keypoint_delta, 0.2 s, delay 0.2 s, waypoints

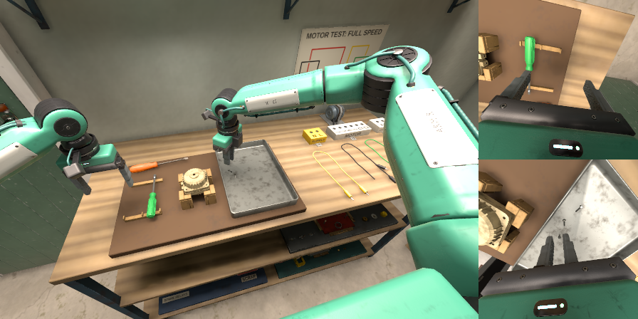R -36 470 510, -1 100 0, 46 0 89, 17. L -358 420 347, 0 100 0, -97 1 -26, 98. Base. Camera 582, 0 68 73, 100 0 0

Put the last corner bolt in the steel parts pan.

R421462468500500498500500498 L499501501501500498501500498 B500500500
